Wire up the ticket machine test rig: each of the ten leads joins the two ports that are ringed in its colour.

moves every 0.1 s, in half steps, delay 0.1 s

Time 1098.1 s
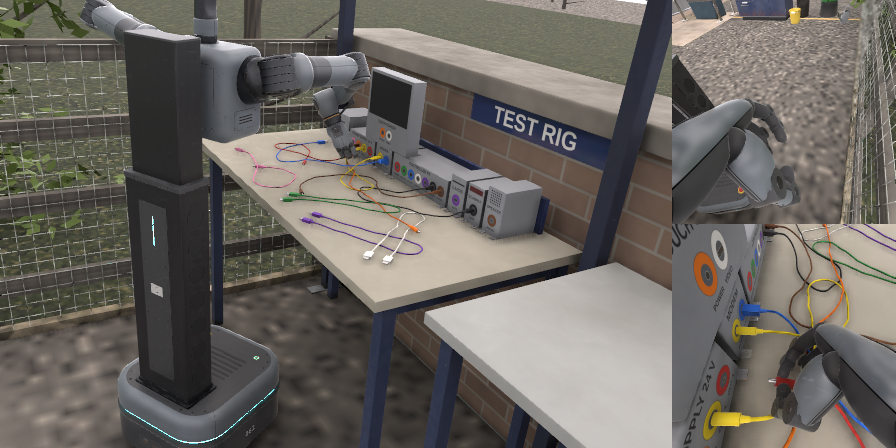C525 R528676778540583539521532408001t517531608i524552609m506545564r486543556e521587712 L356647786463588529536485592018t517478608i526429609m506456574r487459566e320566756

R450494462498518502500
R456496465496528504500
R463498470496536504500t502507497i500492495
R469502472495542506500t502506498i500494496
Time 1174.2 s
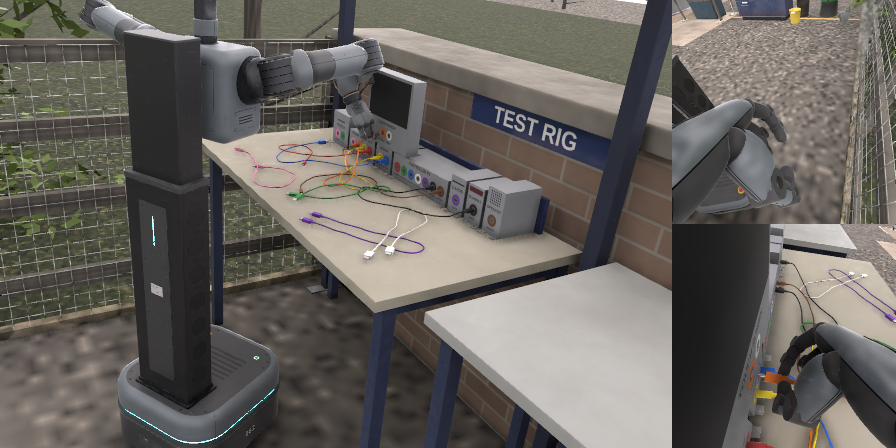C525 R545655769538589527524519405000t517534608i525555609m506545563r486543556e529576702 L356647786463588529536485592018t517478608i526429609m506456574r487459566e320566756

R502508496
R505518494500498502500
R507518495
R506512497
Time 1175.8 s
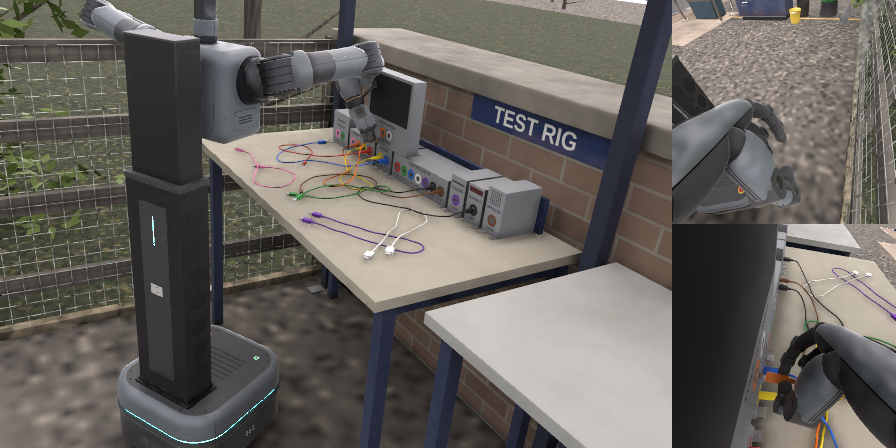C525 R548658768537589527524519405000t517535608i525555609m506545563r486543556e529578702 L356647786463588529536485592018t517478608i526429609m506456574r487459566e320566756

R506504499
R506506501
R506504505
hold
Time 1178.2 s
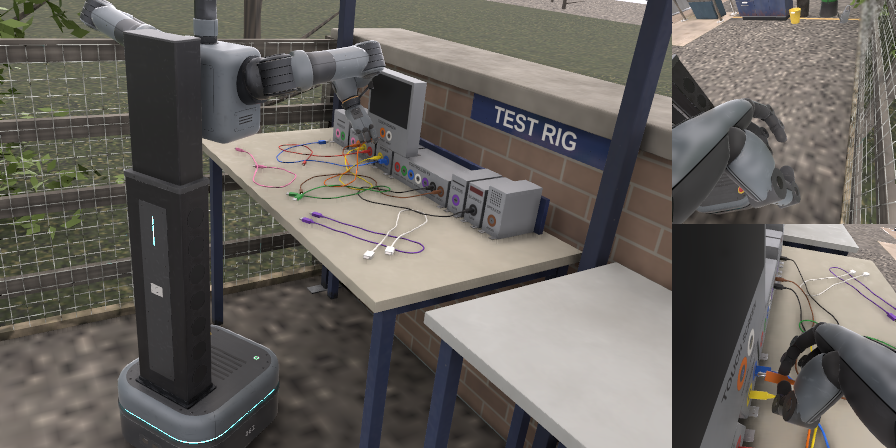C525 R543658766537589527524519405000t518534608i525555609m506545563r486543556e530577700 L356647786463588529536485592018t517478608i526429609m506456574r487459566e320566756

R452494479
R442494478500496500500
R440496479500490500500
R442498482500478500500
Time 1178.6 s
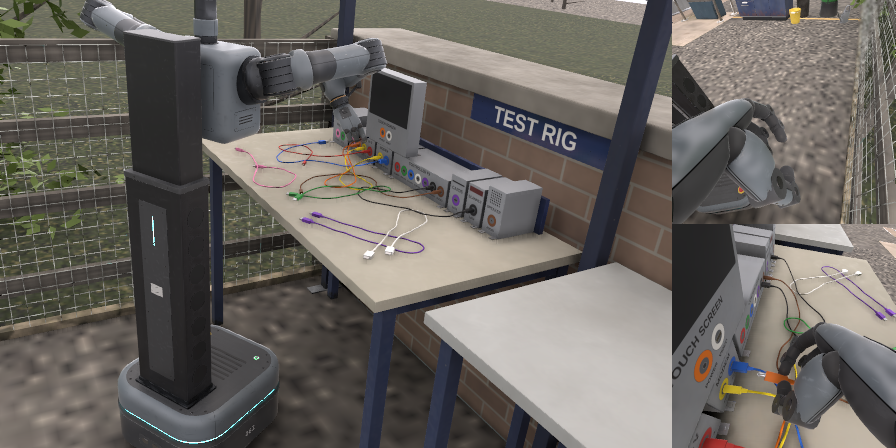C525 R531657761536589529528519406000t518534608i525555609m506545563r486543556e531575699 L356647786463588529536485592018t517478608i526429609m506456574r487459566e320566756

R445502484500468502500t501506498i499493496e501482494
R453506487500462502500t502508497i500492495e501480492
R459508491502458502500t502509497i499491494
R464510494502456502500t502510496i499490493
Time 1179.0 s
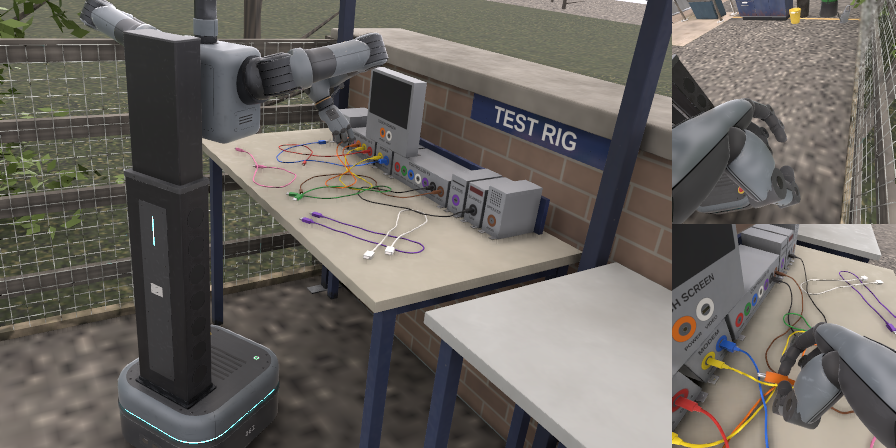C525 R520658759526589538553520418000t517534608i525555609m506545563r486543556e531571697 L356647786463588529536485592018t517478608i526429609m506456574r487459566e320566756

R470510495500456502500i499489493
R472514495500456502500t503510496
R474518497502456500500
R474522497502456500500t503509496i499490493
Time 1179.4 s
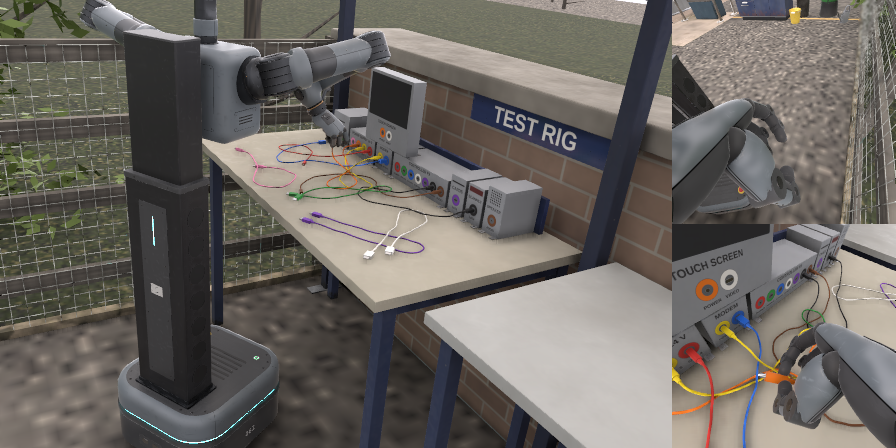C525 R513661758511589545578521440000t517534608i525555609m506545563r486543556e532570694 L356647786463588529536485592018t517478608i526429609m506456574r487459566e320566756

R476526497502456502500t502508497i499491494
R480536498502458502500t502507498i499492495
R482544498502462502500t502504498i499494496
R484552498500470500500t502505498
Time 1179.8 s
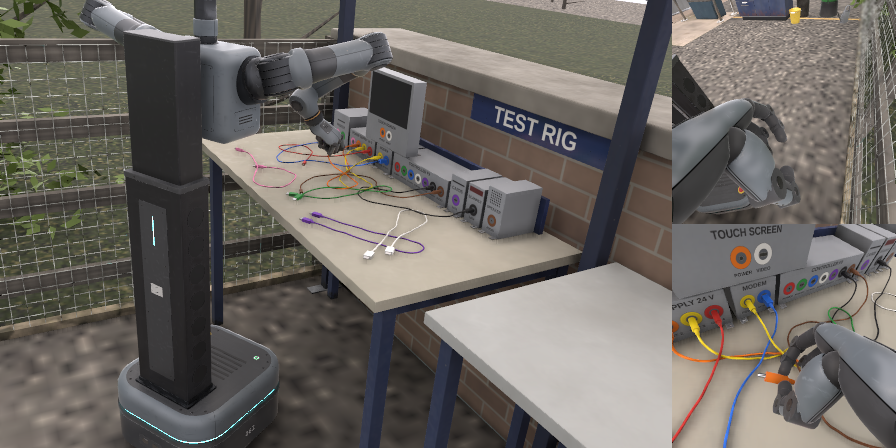C525 R507669758495588547592523468000t517534608i525555609m506545563r486543556e534571692 L356647786463588529536485592018t517478608i526429609m506456574r487459566e320566756

R486558496500480500500t502506497i499493495
R492554499502490500500t502505498i499494496
R496546498
R498536498500500500500e494518515
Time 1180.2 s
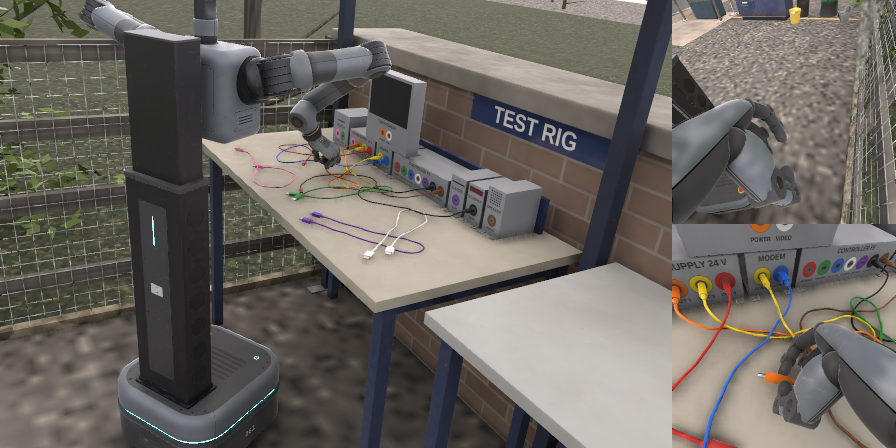C525 R505681758490588547595522477000t517534607i525555609m506545563r486543556e533578695 L356647786463588529536485592018t517478608i526429609m506456574r487459566e320566756

R500526500t502503499i500496497e492512515
R500514500t501501500i500499499
Rt500499500i500501500
Rt500499500i500501500
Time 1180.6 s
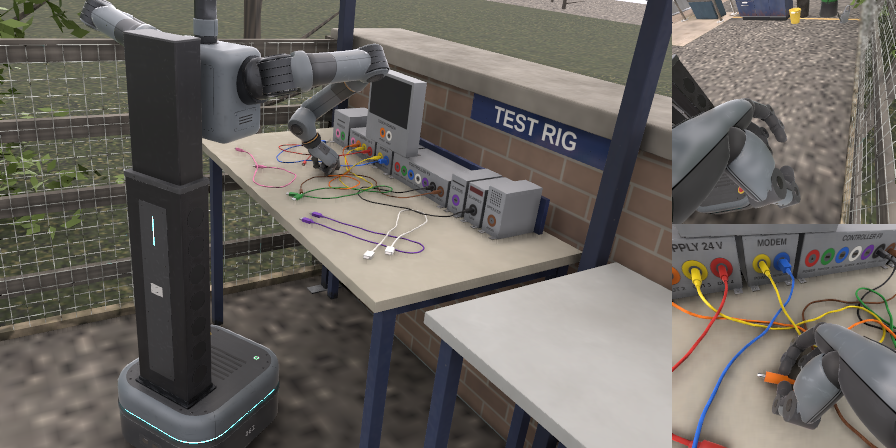C525 R505684758490588546595522477001t517533608i525556609m506545563r486543556e532580697 L356647786463588529536485592018t517478608i526429609m506456574r487459566e320566756

Rt500498500i500502500
Rt500497500i500503500
Rt500494500i501507500m500500502r500499502
Rt500492501i501509500m500499506r500498506
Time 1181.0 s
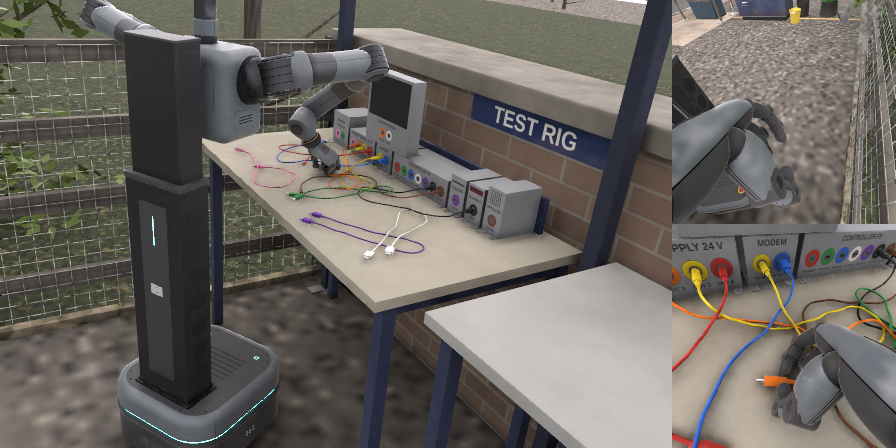C525 R505684758490588546595522477006t517530608i525560609m506545563r486543557e532580697 L356647786463588529536485592018t517478608i526429609m506456574r487459566e320566756

Rt500494500m500500506r500497509
Rt500498500m500500506r500498510
Rt500501499m500500506r500500509
Rr500501507
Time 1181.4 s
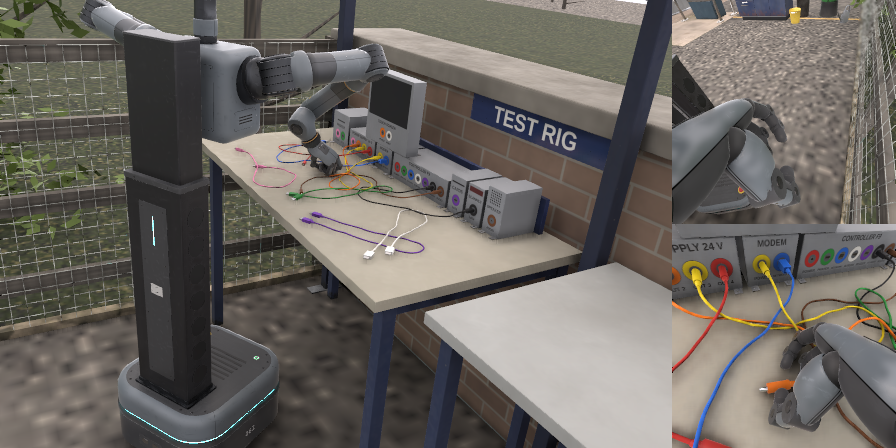C525 R505684758490588546595522477014t517525608i526567609m506544571r487539567e532579697 L356647786463588529536485592018t517478608i526429609m506456574r487459566e320566756

R502500500m500499503r500501505
hold
R502498498m500500501r500501501
R502496498r500501499
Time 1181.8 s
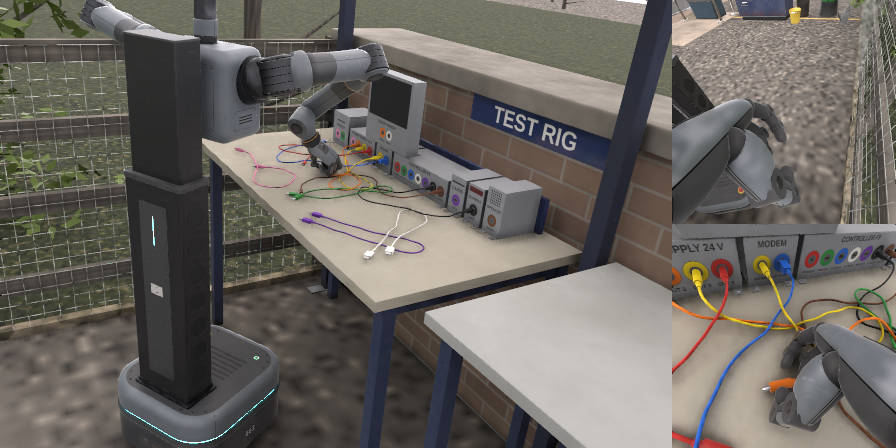C525 R505683758490588546595522477013t517526607i526567609m506544575r487540571e532579697 L356647786463588529536485592018t517478608i526429609m506456574r487459566e320566756

R502494500r500501498
R500490498r500500498
R501486494r500500497
R501484490r500499497
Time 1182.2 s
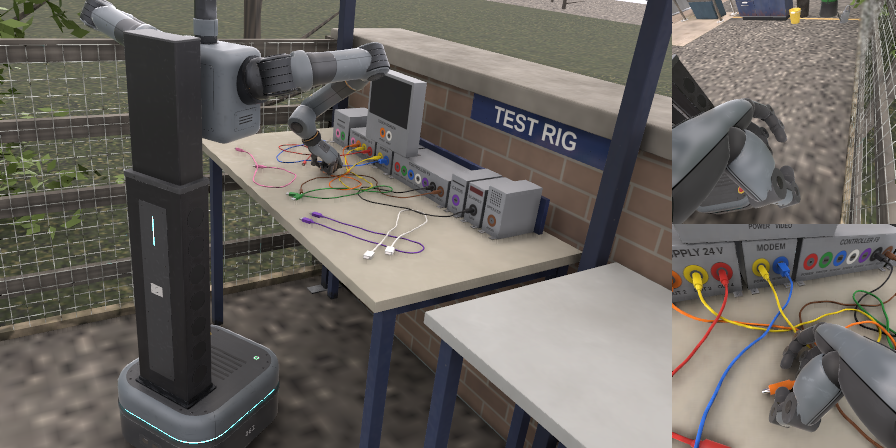C525 R505682757490588546595522477013t517526607i526567609m506544575r487541569e533578696 L356647786463588529536485592018t517478608i526429609m506456574r487459566e320566756

R502484486
R502486486
R501488488
R501492492
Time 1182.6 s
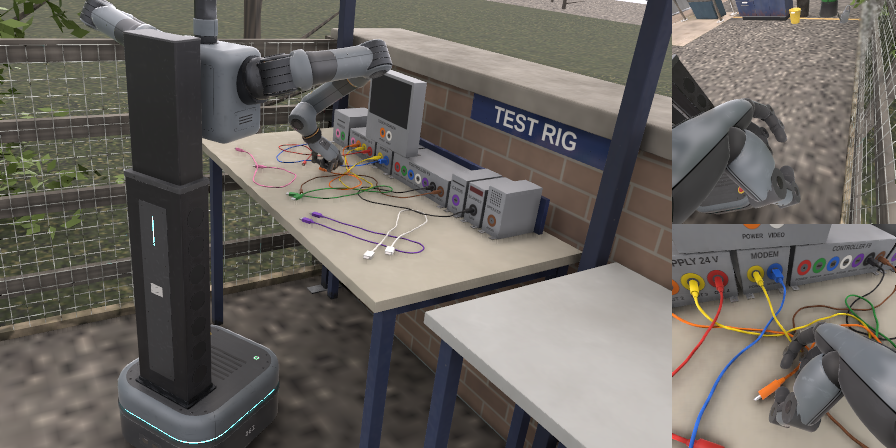C525 R506679754490588547595522477013t517526607i526567609m506544575r487540567e534576693 L356647786463588529536485592018t517478608i526429609m506456574r487459566e320566756

R501494494
hold
hold
hold
R498482498500496500500
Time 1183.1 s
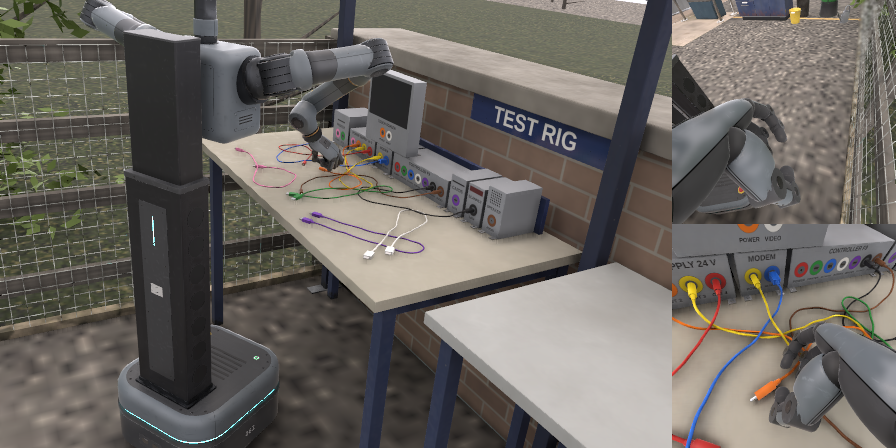C525 R506678753490588546595522477013t517526607i526567609m506544575r487540567e535575692 L356647786463588529536485592018t517478608i526429609m506456574r487459566e320566756

R498466498500488500500
R500464498500472500500
R504472498500456500500
R510486501500448500500
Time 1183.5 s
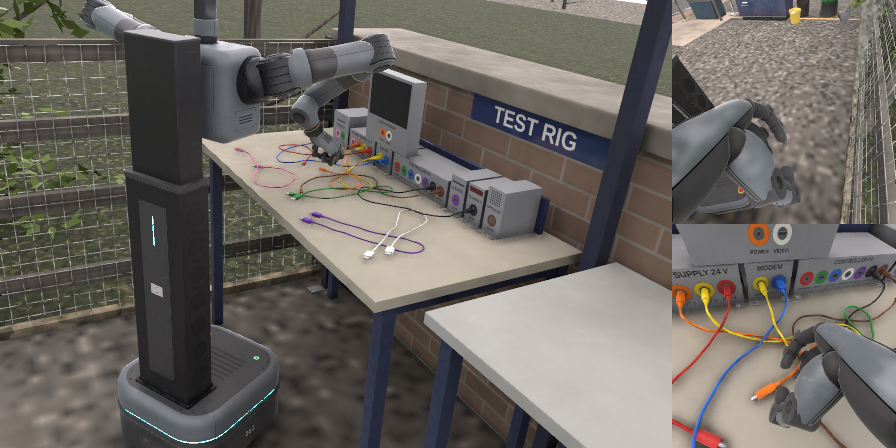C525 R505671753483588544597522492013t517526607i526567609m506544575r487540567e537568684 L356647786463588529536485592018t517478608i526429609m506456574r487459566e320566756

R514502502500446500500
R514516504500452502500
R511526505500462502500e504498484
R510532503500476500500
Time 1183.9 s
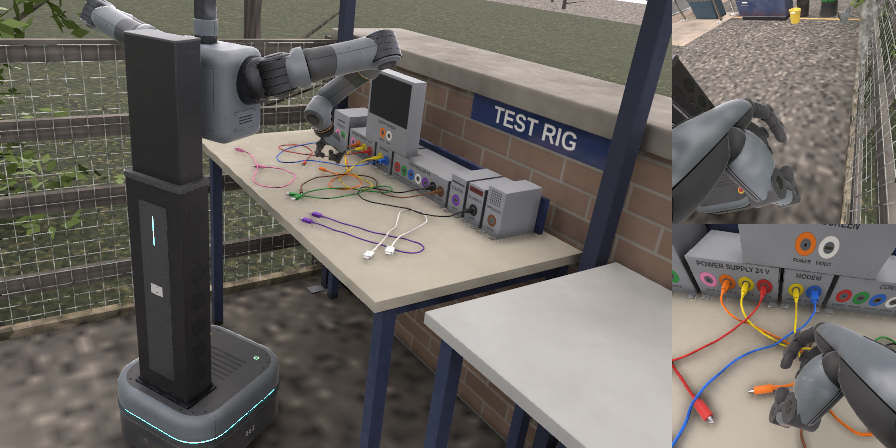C525 R507672753469588536594522525013t517526607i526567609m506544575r487540567e538567677 L356647786463588529536485592018t517478608i526429609m506456574r487459566e320566756

R506530503500488500500
R504518502
R502506500
R500500500500500500500
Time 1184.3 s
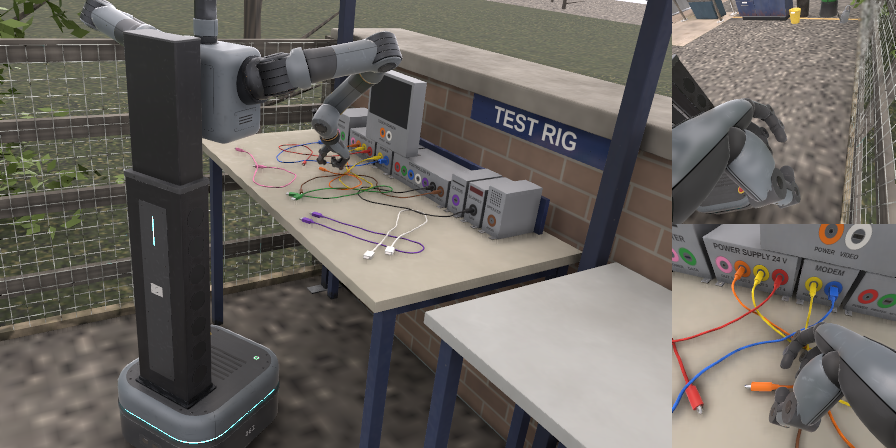C525 R509678754465588532590523537013t517526607i526567609m506544575r487540567e539569678 L356647786463588529536485592018t517478608i526429609m506456574r487459566e320566756

hold
R500500500
hold
R498502502
R493502505
R493504507
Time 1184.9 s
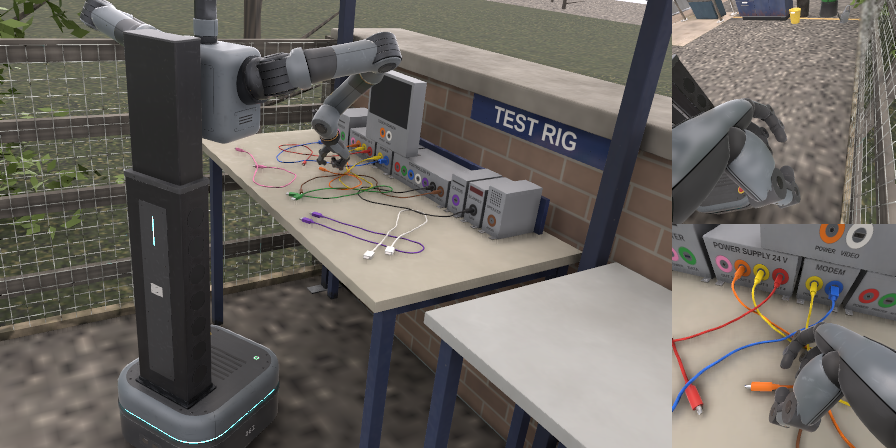C525 R508678754465588532590523537013t517526607i526567609m506544575r487540567e538569679 L356647786463588529536485592018t517478608i526429609m506456574r487459566e320566756

R493504507
R493506507
R493506505
R494506503
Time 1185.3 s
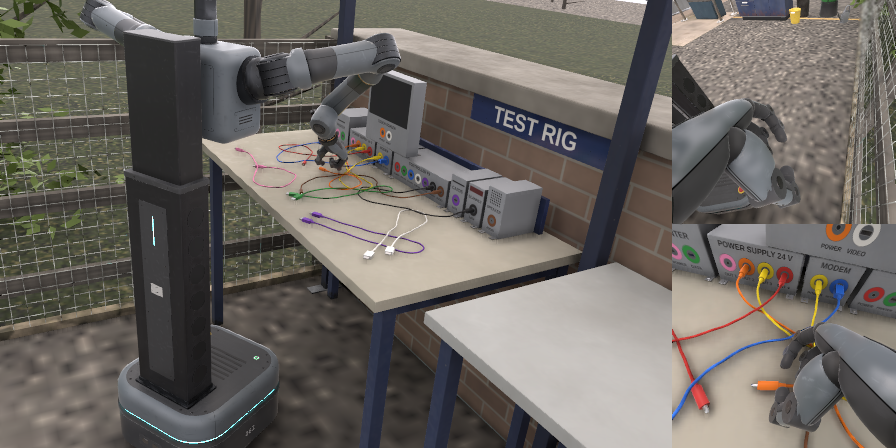C525 R507679756465588532590523537013t517526607i526567609m506544575r487540567e538570681 L356647786463588529536485592018t517478608i526429609m506456574r487459566e320566756

R496506504
R496508504500502498500
R496508504
R496508504
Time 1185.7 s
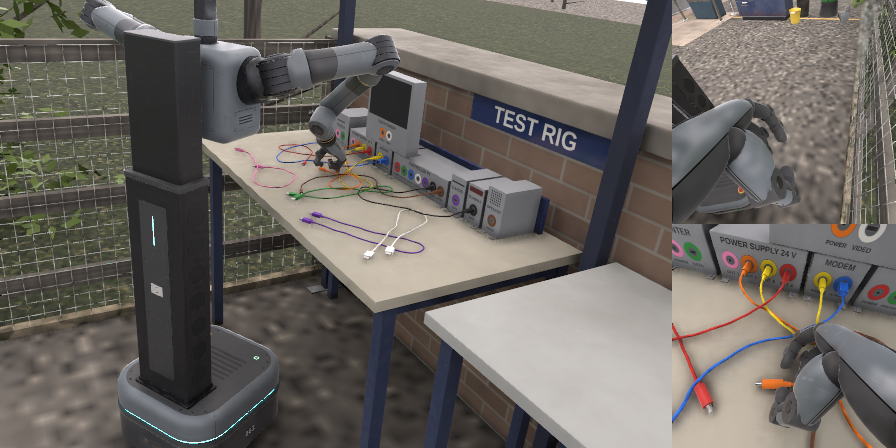C525 R506681756466588532591522536013t517526607i526567609m506544575r487540567e538571683 L356647786463588529536485592018t517478608i526429609m506456574r487459566e320566756

R498508504
R500510504
R500510502
R498508500
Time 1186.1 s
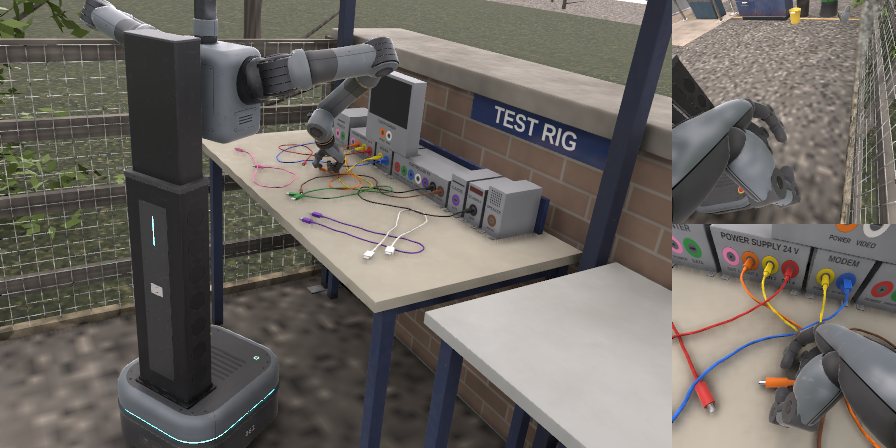C525 R505683757466588532591522536013t517526607i526567609m506544575r487540567e538573685 L356647786463588529536485592018t517478608i526429609m506456574r487459566e320566756

R498508500
R500508500
R500508500
R500508498
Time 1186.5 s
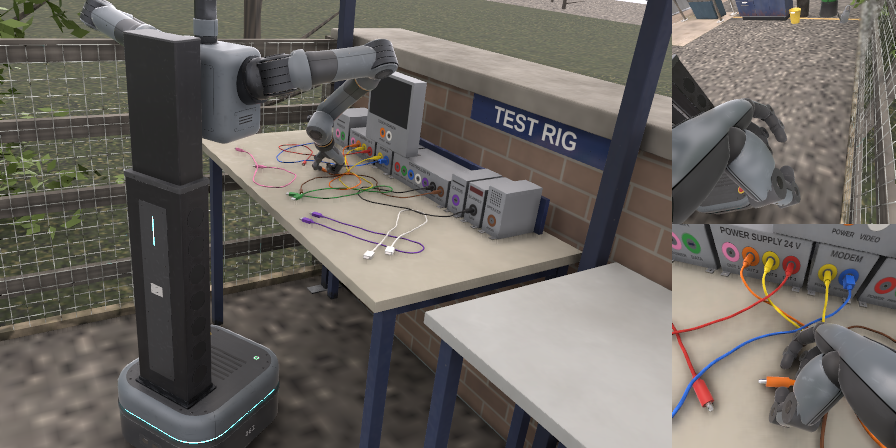C525 R505684757466588532591522536013t517526607i526566608m506544575r487540567e537575685 L356647786463588529536485592018t517478608i526429609m506456574r487459566e320566756

R500500500
hold
Ri500501501
R500500498r500501500
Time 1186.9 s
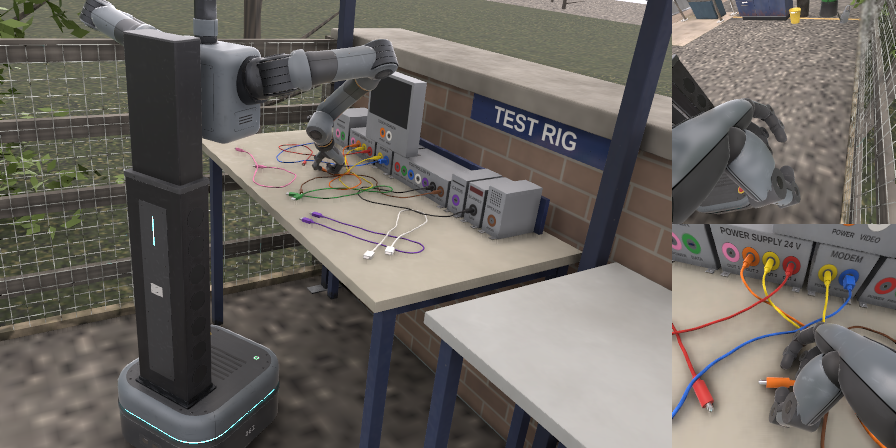C525 R505684758466588532591522536013t517526607i526566608m506544575r487540567e537574685 L356647786463588529536485592018t517478608i526429609m506456574r487459566e320566756

hold
hold
R500502500t500503500i500497500
R500504500t500505500i500495500
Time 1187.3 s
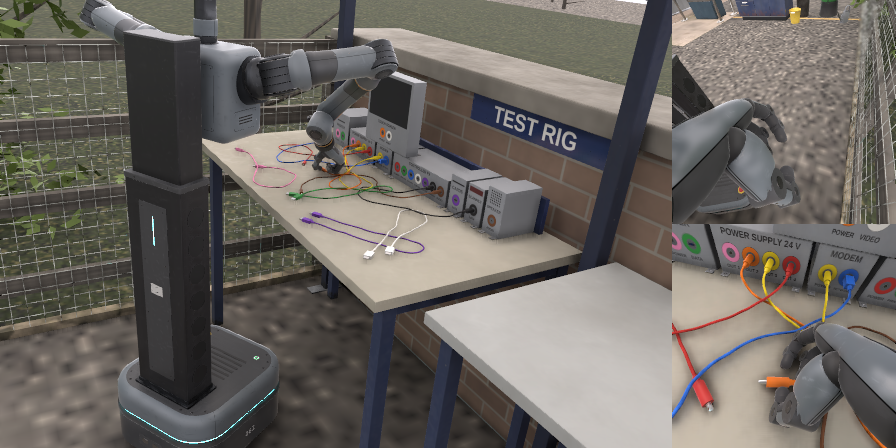C525 R505684757466588532591522536013t517526607i526567609m506544575r487541567e537574685 L356647786463588529536485592018t517478608i526429609m506456574r487459566e320566756

R500506498r500499500
R498506498i500495500
R498508500i500496500
Rt500501500i500496500
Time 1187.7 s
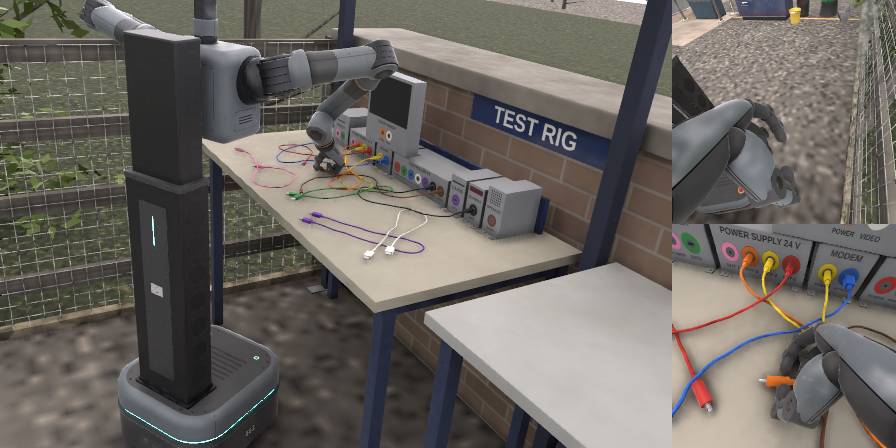C525 R505685757466588532591522536005t517531607i525560608m506544575r487540567e537575685 L356647786463588529536485592018t517478608i526429609m506456574r487459566e320566756

Rt500497500i500496501
Ri500496501
Ri500496501
Ri500496500
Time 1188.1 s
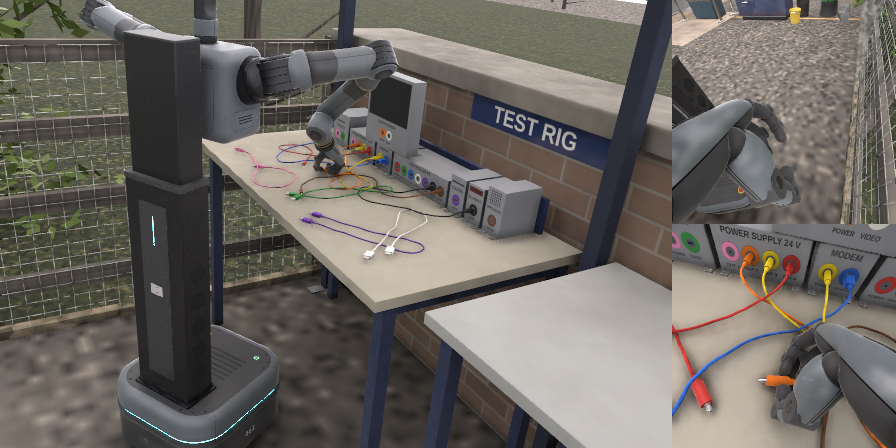C525 R505685757466589532591521536004t517528607i525555608m506544575r487540566e537575686 L356647786463588529536485592018t517478608i526429609m506456574r487459566e320566756

R498496498i500496500
R498486498t500501500i500499500
R500478500t501505499i500497498m500500498r500501499
R500474500t501508498i500495497m500500497r500500497
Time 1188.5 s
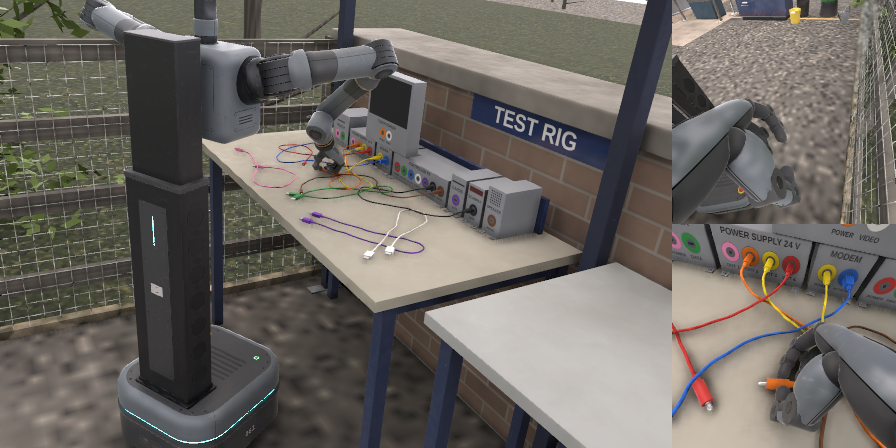C525 R505684757466589532591522536004t517528607i524552609m506544575r487540566e538574685 L356647786463588529536485592018t517478608i526429609m506456574r487459566e320566756

R500474500t500504499i500497498m500500497
R500478500t500504499i500496498m500500497r500500497
R500484502m500500497r500500497
R500490500m500500497r500500497
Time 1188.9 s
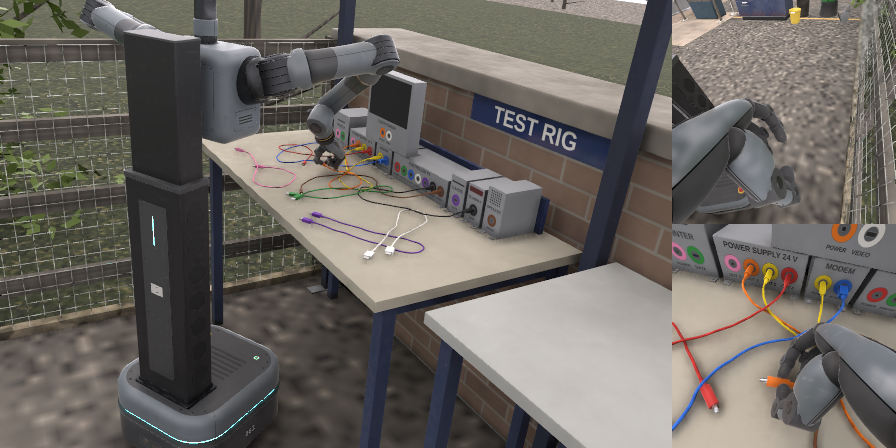C525 R505678757466588532591522536002t517530608i524552609m506544571r487540563e538571682 L356647786463588529536485592018t517478608i526429609m506456574r487459566e320566756

R500494500
Rm500500497r500501498
hold
hold
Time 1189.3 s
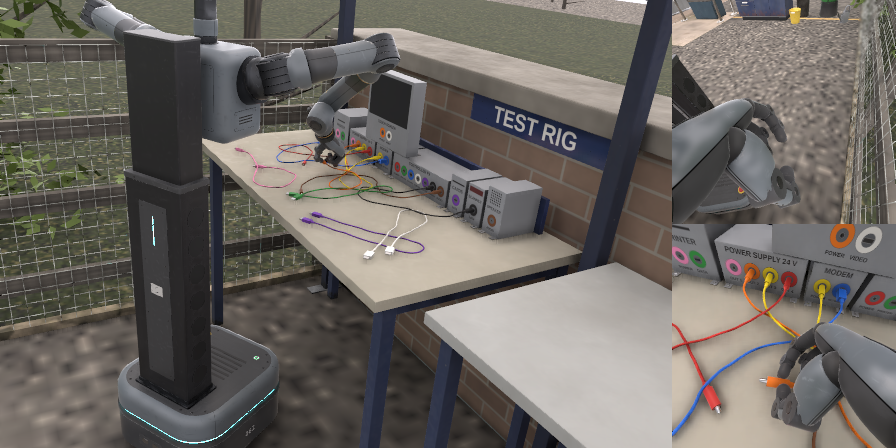C525 R505677757466588532591522536002t517530608i524552609m506544567r487541560e538570682 L356647786463588529536485592018t517478608i526429609m506456574r487459566e320566756

R494496497m500500498r500501499
R490494497500498502500
R492512499
R494534499
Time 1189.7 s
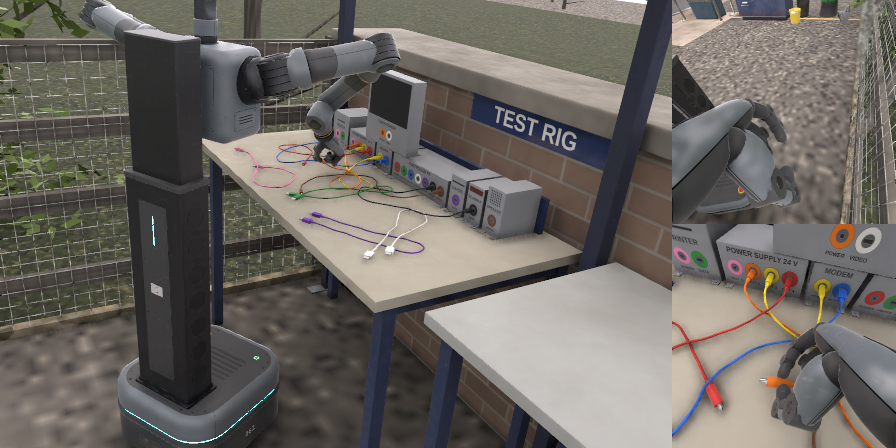C525 R504676757465588532590523537002t517530608i524552609m506544565r487542559e538570682 L356647786463588529536485592018t517478608i526429609m506456574r487459566e320566756

R498538500
R500528500t501503499i500497498
R500514498t500501499i500499499
Rt500499500i500501500
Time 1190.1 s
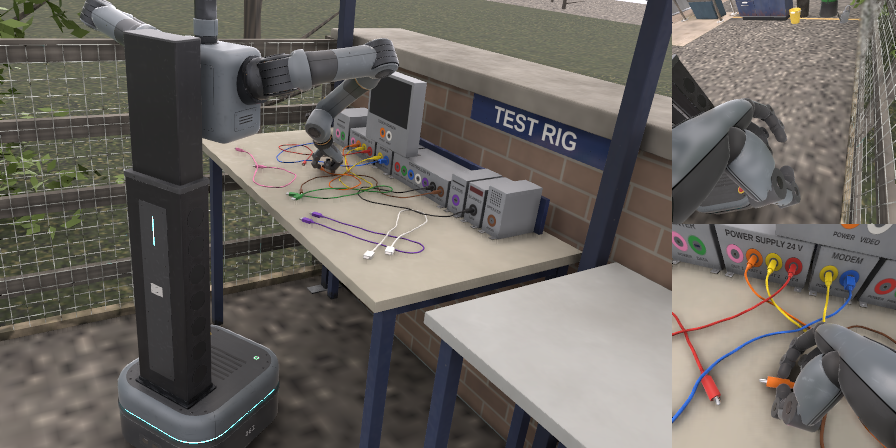C525 R503684757465588531590523537002t517530608i524552609m506544565r487542559e538575685 L356647786463588529536485592018t517478608i526429609m506456574r487459566e320566756

Rt500498500
Rt500497500i500502500
Rt500496500i501508500m500500503r500499502
Rt500493500i501513500m500500506r500499505
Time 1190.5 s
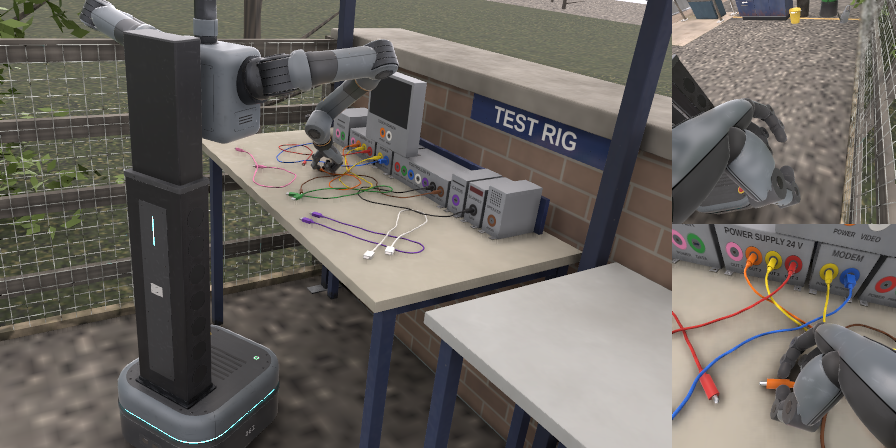C525 R503684757465588532590523537005t517528608i525554609m506544565r487542559e538575685 L356647786463588529536485592018t517478608i526429609m506456574r487459566e320566756

Rt500496500m500499507r500499506
Rt500499500m500500506r500499505
Rt500503500m500500504
Rr500500502
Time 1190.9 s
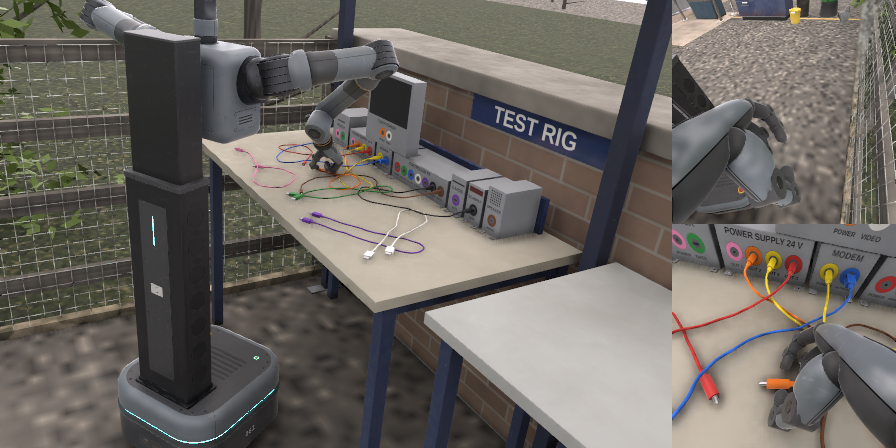C525 R503684757465588532590523537015t517523608i526566609m506543573r487540565e538575685 L356647786463588529536485592018t517478608i526429609m506456574r487459566e320566756

hold
R500498500
R500496500
R500494500
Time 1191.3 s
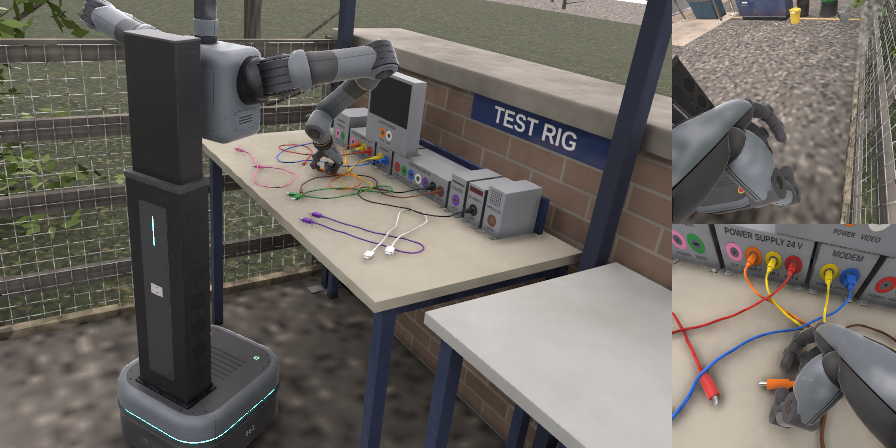C525 R503683757465588532590523537013t517525608i526566609m506544574r487540567e538574684 L356647786463588529536485592018t517478608i526429609m506456574r487459566e320566756

R500494500e498492502
R500494500e498492502
R502492498e500492496
R507490495e501492492
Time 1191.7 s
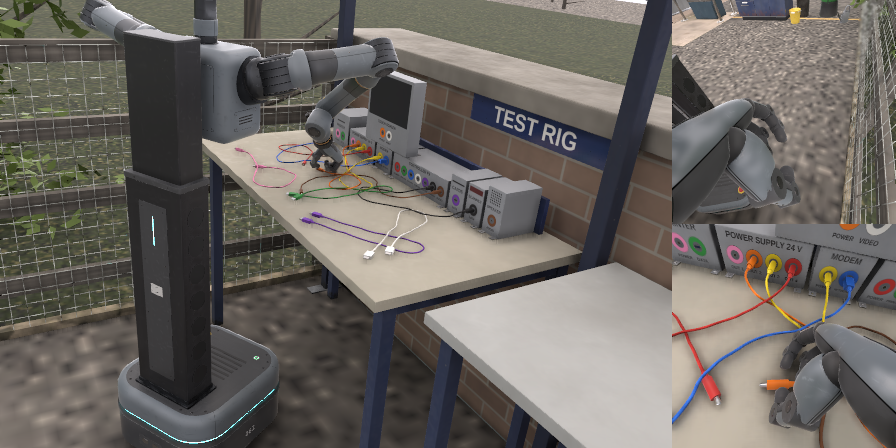C525 R503682757465588532590523537013t517525608i526566609m506544574r487540567e538573684 L356647786463588529536485592018t517478608i526429609m506456574r487459566e320566756

R509488489
R509486487
R509486489
R509490489
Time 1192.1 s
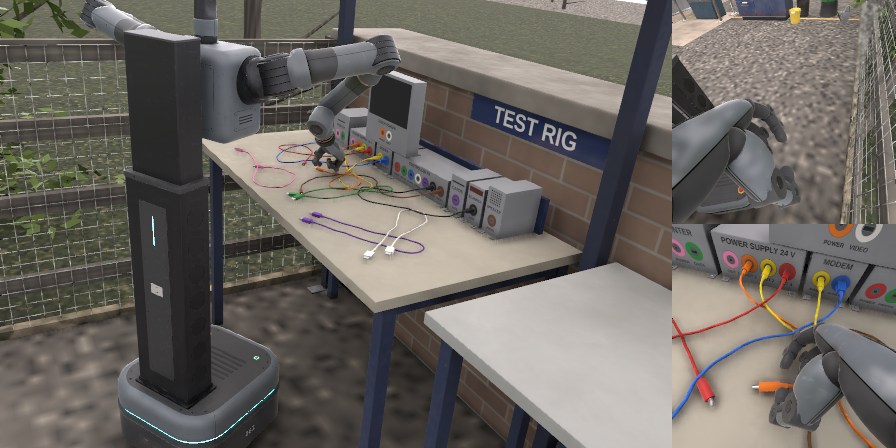C525 R505679754465588532590523537013t517525608i526566609m506544574r487540567e538570680 L356647786463588529536485592018t517478608i526429609m506456574r487459566e320566756

R507494491
R505496494
hold
hold
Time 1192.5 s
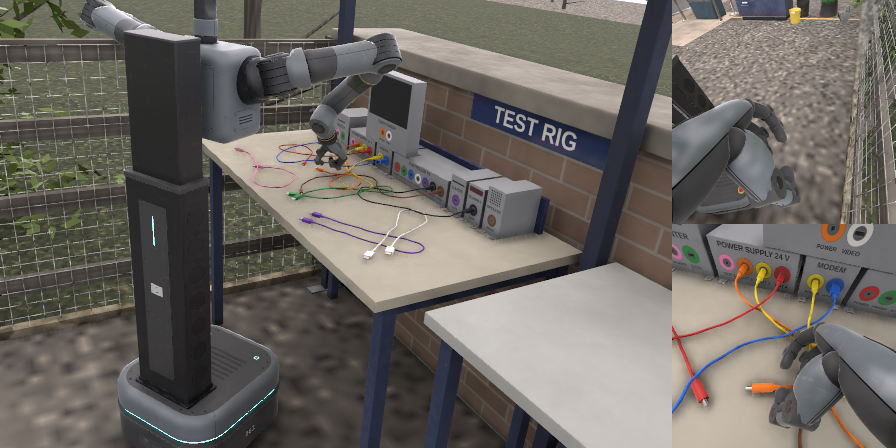C525 R506678753465588532590523537013t517525608i526566609m506544574r487540567e539569678 L356647786463588529536485592018t517478608i526429609m506456574r487459566e320566756

hold
R500500502
R496502504
R493504505502498500500
R493504505
R493506505500496500500
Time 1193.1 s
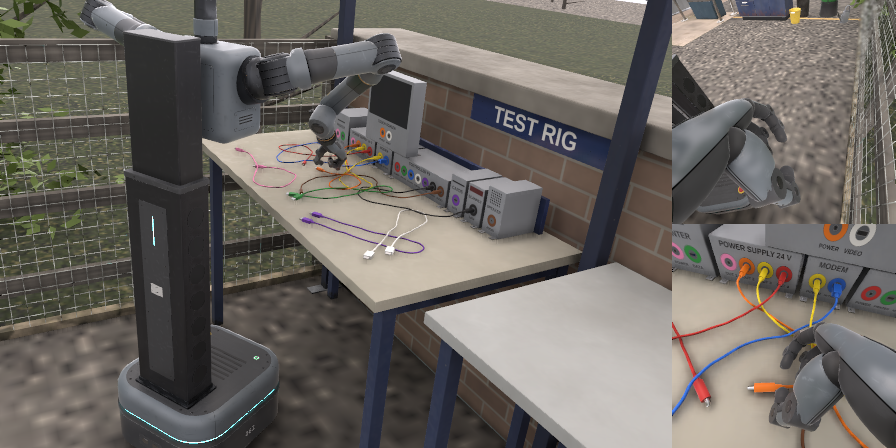C525 R506678754464588532590523538013t517525608i526566609m506544574r487540567e539570679 L356647786463588529536485592018t517478608i526429609m506456574r487459566e320566756

R493506505
R493506505500496500500
R495506506500496498500
R496506504
